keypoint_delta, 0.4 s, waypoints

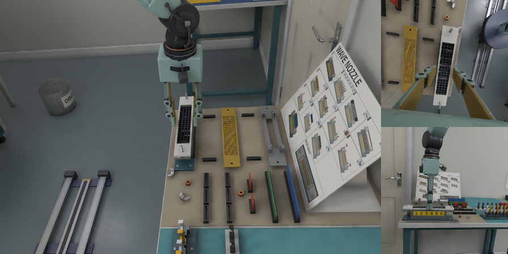R -78 672 784, -5 100 0, -100 -5 4, 57. Camera 766, -6 67 74, 100 9 0

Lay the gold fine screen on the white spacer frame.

R533476499503499499503502499
